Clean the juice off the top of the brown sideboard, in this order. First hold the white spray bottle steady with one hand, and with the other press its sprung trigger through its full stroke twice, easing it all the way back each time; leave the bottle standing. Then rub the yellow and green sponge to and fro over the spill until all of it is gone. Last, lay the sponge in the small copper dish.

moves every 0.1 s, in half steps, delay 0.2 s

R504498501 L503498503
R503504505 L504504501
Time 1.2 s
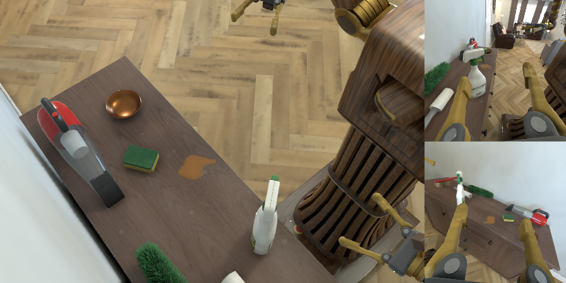C560 R523700454453519414412501548100e551620476 L571708322432515571564467569100e664643290

R503518505e492518485 L504518501e470530496
R503538505e492538487 L504538501e470548496
R503556503e489554488 L504554501e470566495
R503562503e489560490 L502562501e468572494
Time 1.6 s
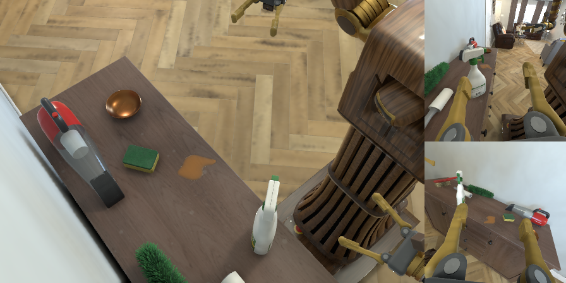C560 R523701454453519414412501548100e551621476 L571710322432515571564466569100e663644290

R503560503e489560488 L502560501e470572495
R503554503e495554484 L502552501e472566497
R503540503e500544475 L504538501e477554501
hold
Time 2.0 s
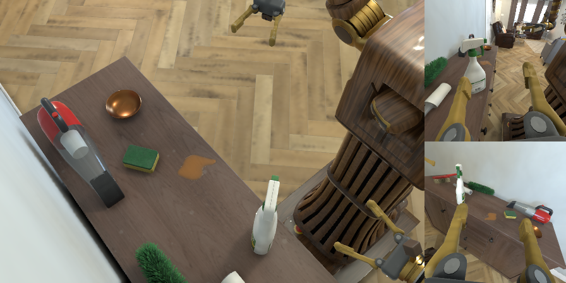C560 R523711454453519414412500548100e550630477 L571719322432515571564466569100e663653289

hold
hold
hold
R494504473502490501460e468508450 L492506506494494500500
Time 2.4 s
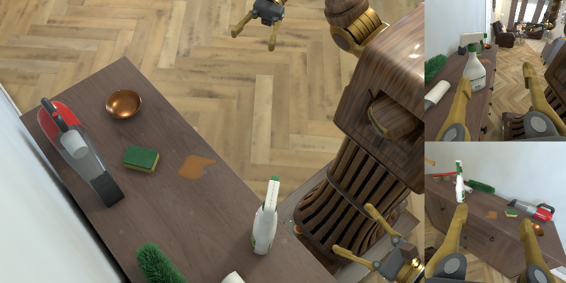C560 R523715454453519414412500548100e551635475 L571723322432515571564466569100e664658290

R484508438503478499460e457510425 L480510510489486501500
R473514401504466499460e454510407 L466514514483480501500
R467518380505460497460e463510406 L459518516481476500500
R469520370505456497460e469510406 L458518518479472500500
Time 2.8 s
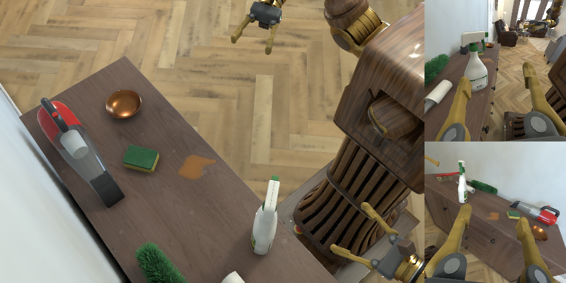C560 R522715450457519412410500544088e549636471 L570724323430517569563468571100e663658290

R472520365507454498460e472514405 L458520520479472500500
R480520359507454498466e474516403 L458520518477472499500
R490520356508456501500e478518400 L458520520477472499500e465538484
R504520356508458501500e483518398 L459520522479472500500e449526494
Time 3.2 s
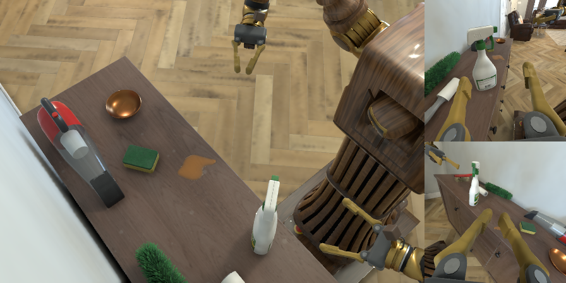C560 R516718430478522405402500522014e544637459 L563727325421523557552476582100e663661289

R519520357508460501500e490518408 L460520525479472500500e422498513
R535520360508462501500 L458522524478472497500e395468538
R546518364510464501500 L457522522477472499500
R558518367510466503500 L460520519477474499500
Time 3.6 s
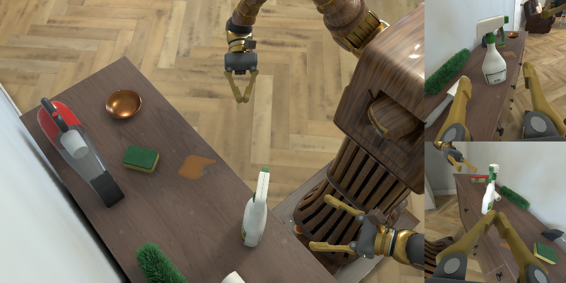C560 R515722407502526403400500498000e543638445 L555730328414529541539486591100e660664287

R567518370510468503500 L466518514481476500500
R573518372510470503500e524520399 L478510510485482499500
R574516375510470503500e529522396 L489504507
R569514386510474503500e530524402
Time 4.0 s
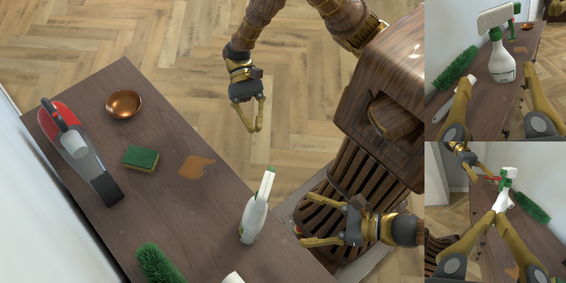C560 R524725383522532408403500477000e546638433 L548734331409534524524498597100e643654297

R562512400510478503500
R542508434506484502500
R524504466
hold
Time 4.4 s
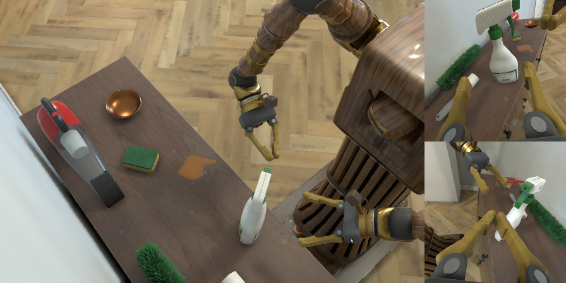C560 R534728365534537413407500464000e552639420 L547734331408534520521500598100e638652302

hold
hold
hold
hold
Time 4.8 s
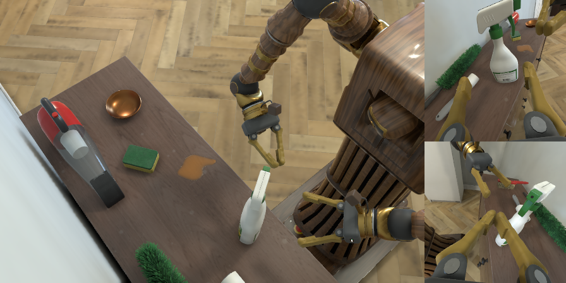C560 R536728362536537415408500461000e554639417 L547734331408534520521500598100e638652302

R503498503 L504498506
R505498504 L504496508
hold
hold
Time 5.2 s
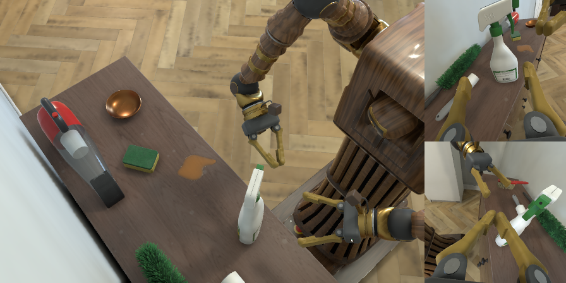C560 R536728362536537415408500461000e554639417 L547734331408534520521500598100e638652302

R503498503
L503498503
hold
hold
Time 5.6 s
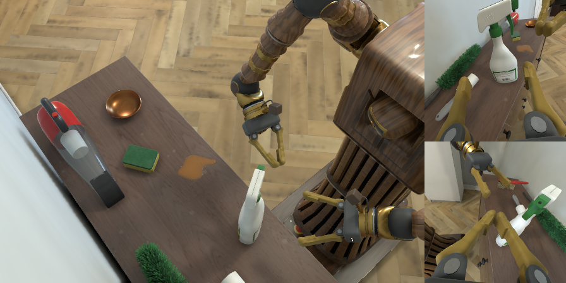C560 R536728363536537415408500461000e554639417 L547734331408534520521500598100e638652302

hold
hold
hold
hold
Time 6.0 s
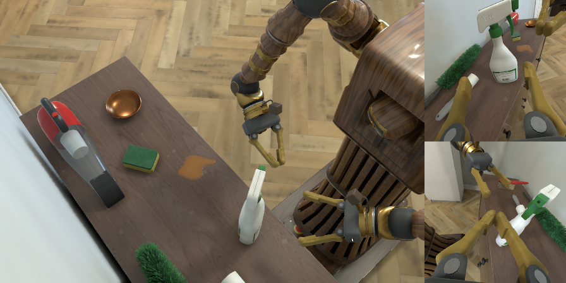C560 R536728363536537415408500461000e554639417 L547734331408534520521500598100e638652302

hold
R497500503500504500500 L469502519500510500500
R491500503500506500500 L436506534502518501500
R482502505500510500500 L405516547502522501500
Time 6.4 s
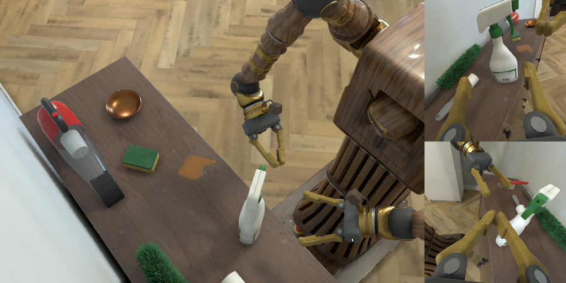C560 R536728363536537415408500461000e554639417 L547734331408534520521500598100e638652302

R478502503500512500500 L392524549502520501500
R477502505500512500500 L392530549
R477502505499512502500 L397532546
R480502504499512502500 L411530543
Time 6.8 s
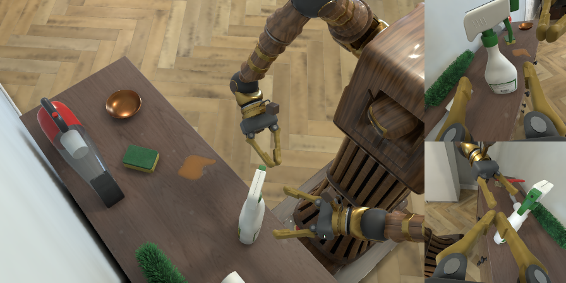C560 R533728363532537413406500466000e554639418 L532737337411534530531499595100e630657302

R482502503500510500500 L428524535
R489502503500508500500 L454516525
hold
hold
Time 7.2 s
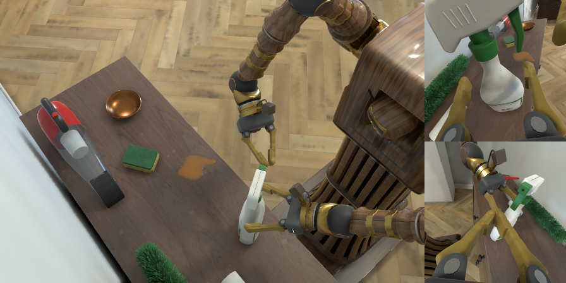C560 R530729363526537411404500472000e553640418 L518741343411534531533499594100e618665307

L500498506
R504498501
hold
hold
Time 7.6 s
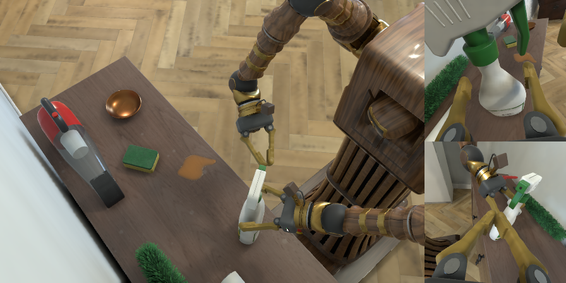C560 R529729363525537411404500473000e552640419 L516742343411534531533499594100e615667309

hold
R499500496 L504496506500502500460
R498500487e489524475 L504496506500502500460
R496500480 L503496505500500500460
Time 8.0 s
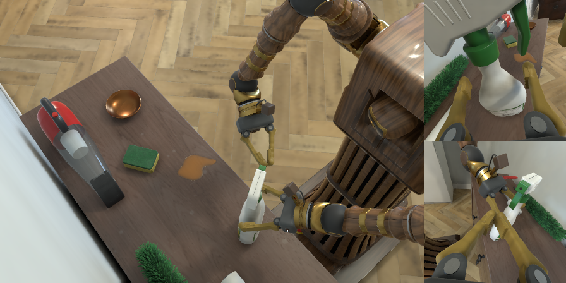C560 R529729363525537411404500473000e552640419 L516742343411534531533499594100e615667309

R495500477 L502496507500500500460
R495502477 L502496507500500500475
R492502479
R495502477500498500500
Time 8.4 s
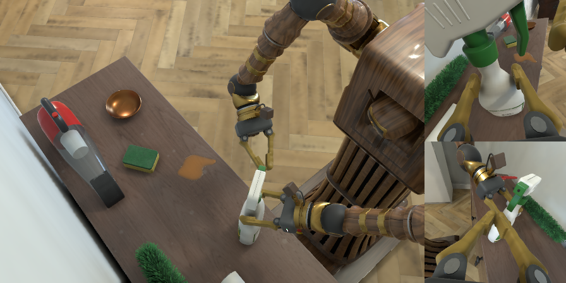C560 R529729360525537411404500473000e553641417 L516742343411534531533499594062e615667309

R495500477
R493500477
R493500477
R492498474
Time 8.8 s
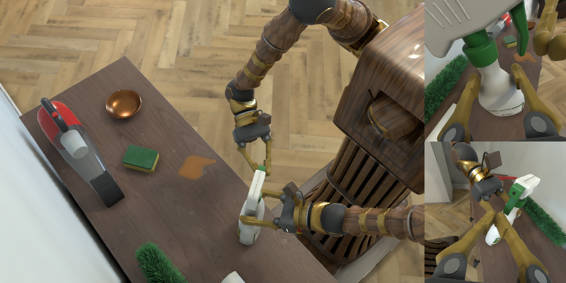C560 R527730356526537411404500472000e552642415 L516742343411535531533499594062e615666309

R492498472
R493498470 L504498508
R493498470e488530471
R495498475
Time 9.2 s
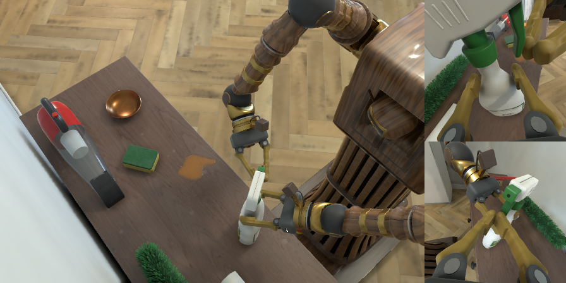C560 R525730352526538411404500472000e552643414 L516742343411534531533499594062e615667309

R495498482
R498498487
hold
hold
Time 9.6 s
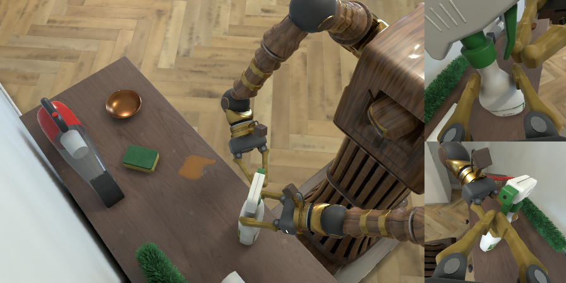C560 R524730349526538411404500472000e552644412 L516742342411534531533499595061e616667308

hold
R504496501
R505496510
R508496520
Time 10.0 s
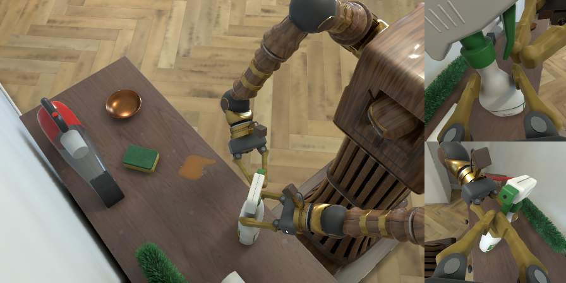C560 R524730348526537411404500472000e552644412 L515742342411534531532499595060e616667308

R510496526
R514496530
R514496530
R512498527
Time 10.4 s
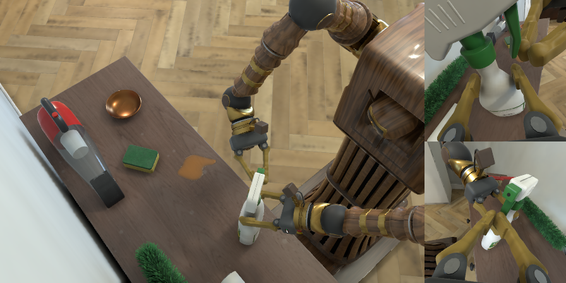C560 R525730351526538411404500472000e552643413 L516742342411534531532500595060e615666309

R510498522
hold
R503500505
R499498491
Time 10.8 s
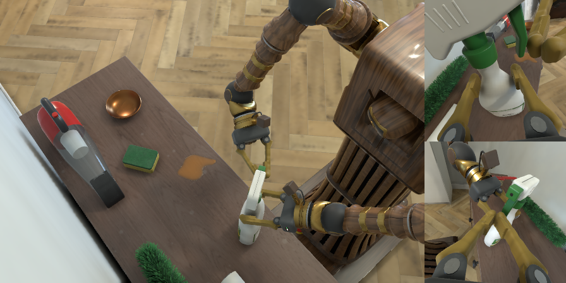C560 R527730355526537411404500472000e552642415 L516742343411534531533501594060e615666310

R494498479e488526473
R493498470
R491500468
R491500468
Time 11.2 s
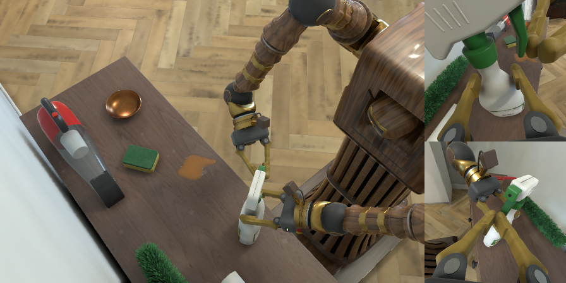C560 R526730354526537411404500472000e552642415 L516742343411534531533500594060e615666310

R492498472
R495498477
R497498482
hold
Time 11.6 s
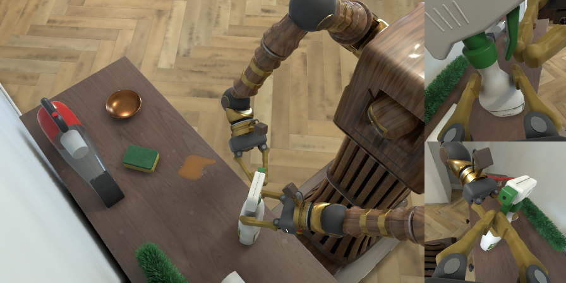C560 R525730350526537411404500472000e552644412 L516742343411534531533499595060e615667309

hold
R502498501
R506498508
R509496518
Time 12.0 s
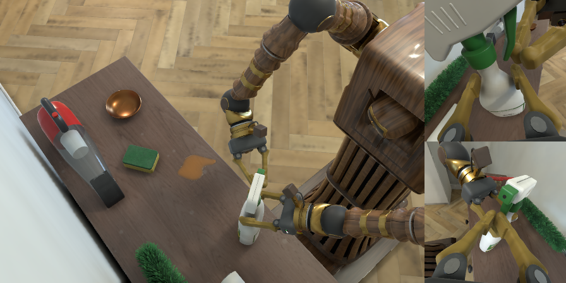C560 R524730348526537411404500472000e552644412 L515741342411534531533499595059e616667308

R511496525
R512496529
R513496532e490512497
R515498538
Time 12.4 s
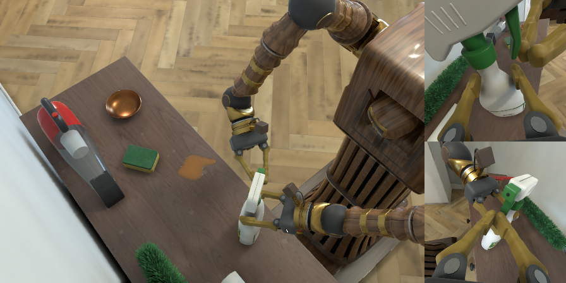C560 R525730351526538411404500472000e552643413 L516741342411534531533500595059e615666309

R519498546
R521498557
R523498564
R524498562500500500500
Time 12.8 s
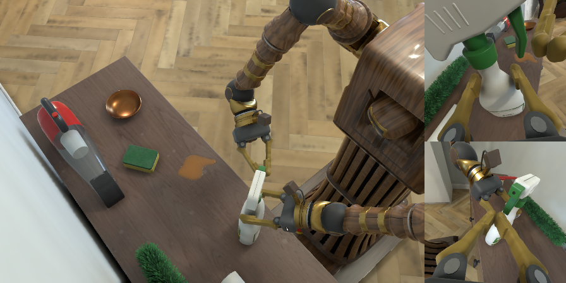C560 R527730357526537411404500472000e552642415 L516742343411534531533501594059e615666310

R521500553
R514500534e484512497
R508500520
hold
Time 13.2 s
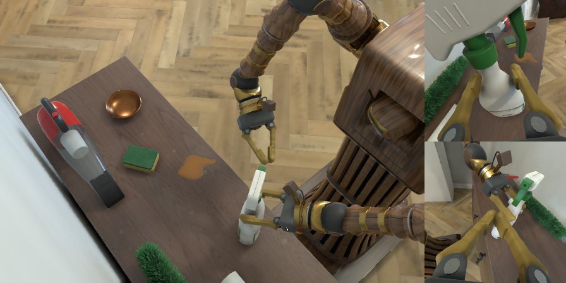C560 R531730366525537411404500473000e552640419 L516742343411534531533501594058e615666310

hold
hold
hold
R477510513506510500540 L504502506503500499540
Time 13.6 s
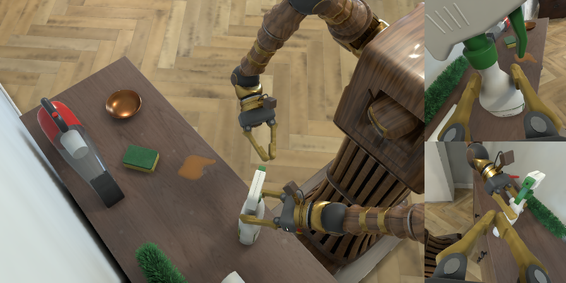C560 R531730368525537411404500473000e552639420 L516742343411534531533501594058e615666310

R448520525511520499540 L504502506503500499540
R414534537518530497540e465532491 L504502508502500501538
R392542543522538497540e462538488 L509496505
R379548543524542497540e462542481 L535486495
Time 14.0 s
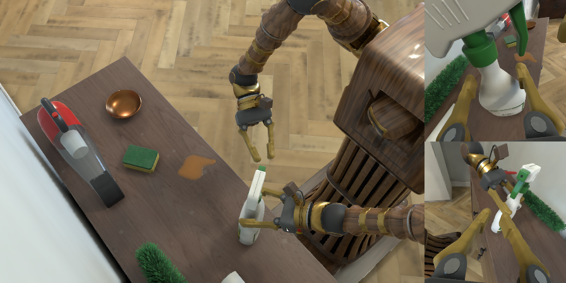C560 R526731370520540411402501478028e551640420 L516742343411534531533500594087e615666309

R373548543526546498540e460546481 L567472482
R369550546526544498529e458550480 L600460471
R364548549526542498500e456556480 L619452465
R362550550526538498500e452564480 L621452465
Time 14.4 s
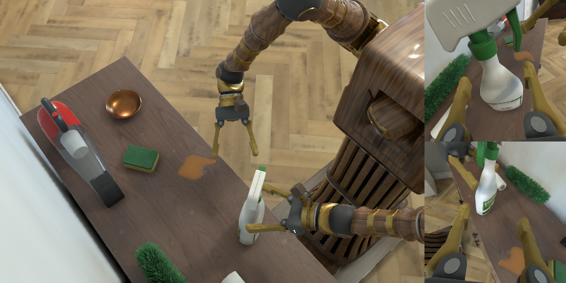C560 R507739376502551414400505500099e547643420 L522740341411534531532500595100e618664308

R360548549525532500500e447570483 L609456470503502499500
R361546552525526500500e441578487 L577470483
R361544552523520499500e437588492
R363542554523514499500e434598497 L518494502
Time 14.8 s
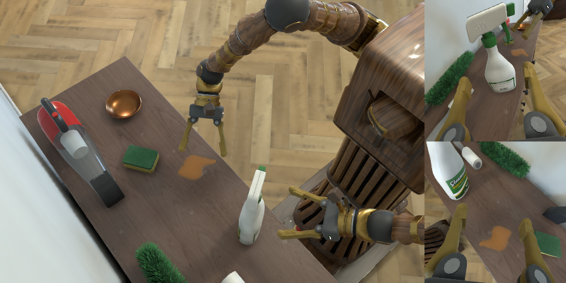C560 R488746382489561422402505518100e541650418 L537734335411534530532500595100e634656301

R363540554521508500500e429612504
R364538555521504500500
R369538554521500500500
R380534552519500500500
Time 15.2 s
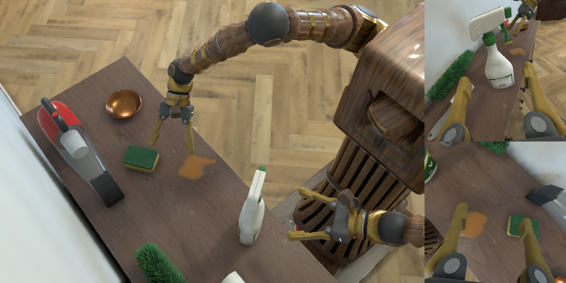C560 R463754391483572432404503527100e532661419 L543732334411534531533499594100e639655299

R399528545517500499500
R435518532
R469508519506500502500
hold
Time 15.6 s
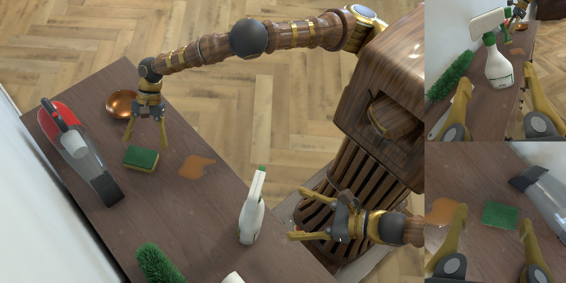C560 R444759398485578439404502527100e522677425 L543732334411534531533499594100e639655299

R503500505501500503500
hold
R506498502
hold
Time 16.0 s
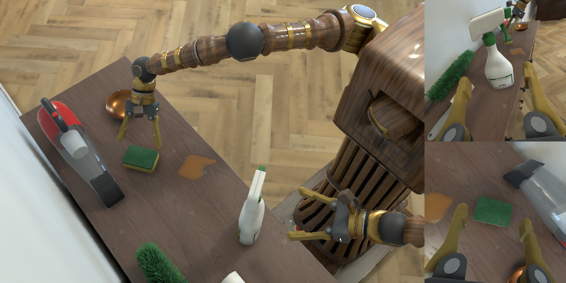C560 R441760400484579441404501527100e520682427 L543732334411534531533499594100e639655299

R506496502
R503508497
R500530487
R499550479500502500500
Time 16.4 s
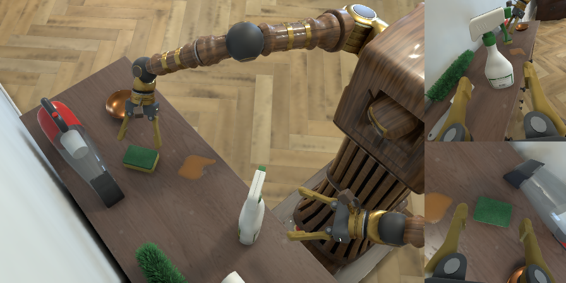C560 R441760400484579441404500527100e520682427 L543732334411534531533499594100e639655299

R498562474
R500562475
R502554480499502502500
R504538487
